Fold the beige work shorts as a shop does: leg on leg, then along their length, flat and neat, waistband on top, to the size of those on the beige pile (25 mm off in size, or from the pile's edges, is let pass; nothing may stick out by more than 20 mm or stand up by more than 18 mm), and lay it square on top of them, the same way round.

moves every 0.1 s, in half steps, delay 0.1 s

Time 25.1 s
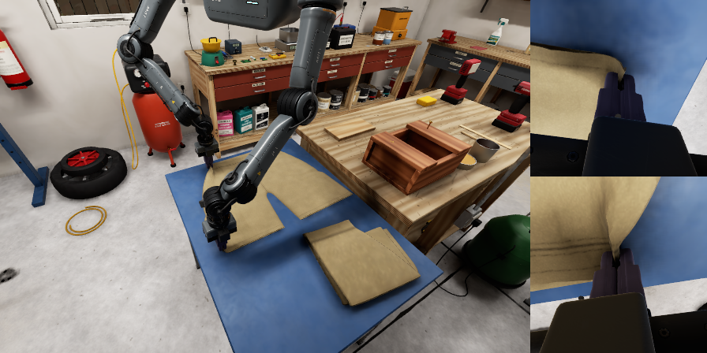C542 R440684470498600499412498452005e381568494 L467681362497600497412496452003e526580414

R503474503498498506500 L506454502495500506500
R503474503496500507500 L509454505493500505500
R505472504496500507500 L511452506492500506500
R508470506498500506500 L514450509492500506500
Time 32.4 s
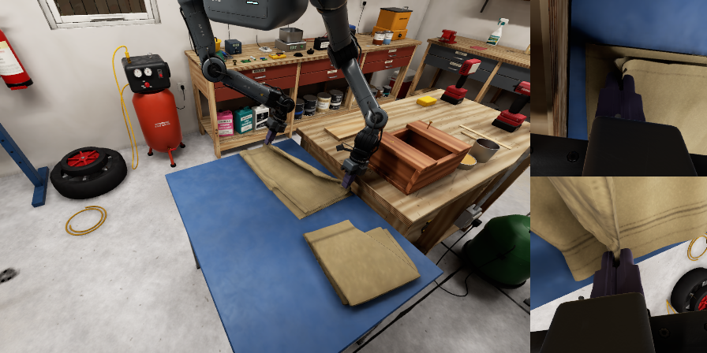C542 R507678508463591480421458456004e449585507 L589678431489599493413487452003e572563492

R500516500 L502532501505500497500
R500508500 L500518500
hold
L500500500
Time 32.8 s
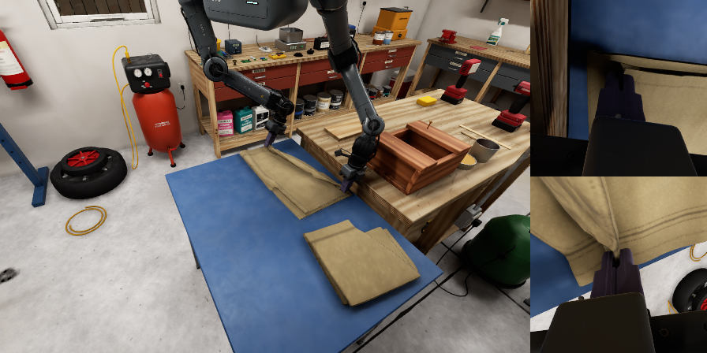C542 R507680508463591480421458456004e450585507 L589682432490599495413489452003e572565489

R500500500
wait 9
R494494498 L489490494496500505500
R489488494497500503500 L480476489492500509500
R485484493 L475468487491500511500
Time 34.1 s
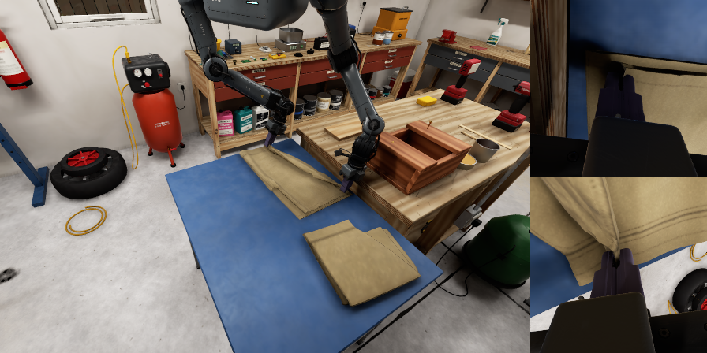C542 R507680508463591480421458456004e449585507 L587681431488599493413486452003e572564490

R485482493499500504500 L473464486490500512500
R482482490498500506500 L468462482489500514500
R480480489 L465458479489502514500
R480478489497500503500 L462454477487502513500
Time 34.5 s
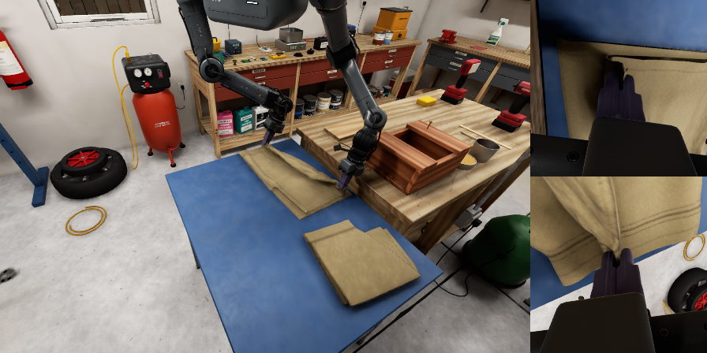C542 R504676506460589479422455457004e445586504 L581673427479597486415475454003e571562494

R477476487 L459454477488500511500
R476474488 L457452477490500512500
R475474487 L456448475490502512500
R476476485 L456448475490502510500e482496516
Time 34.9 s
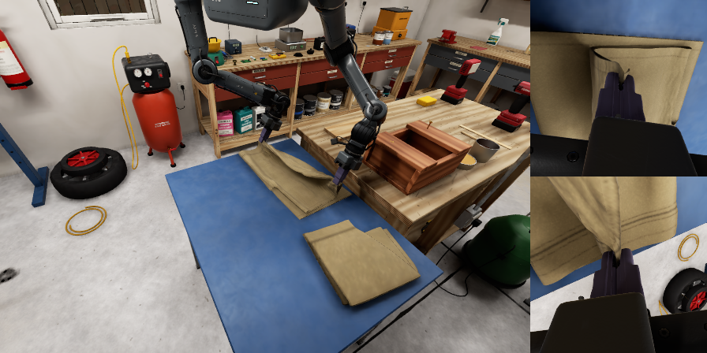C542 R499670503460589478422454457004e437586501 L572662422471593478417464457003e568560498

R473474486 L453446475491500508500
R471474484 L450446472491500508500
R471474484 L450446472492500506500
R474474484 L452446474495500503500
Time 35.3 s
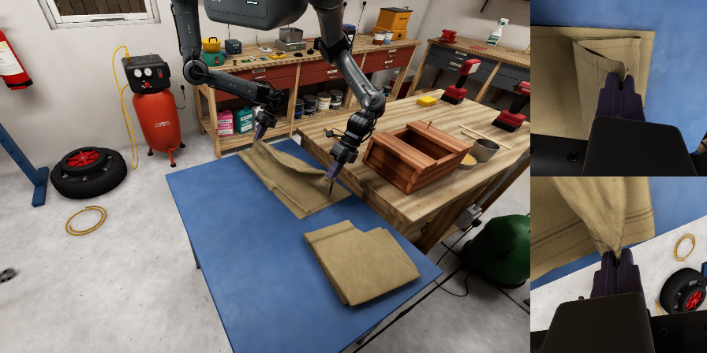C542 R493664500460589478422454457004e429586498 L562650416466589472419456460003e564560501

R470474486 L450446472494500501500
R471474484500500500500 L449446471496502499500
R471476484501500498500 L450446472
R473476483503500497500 L452448471496500499500
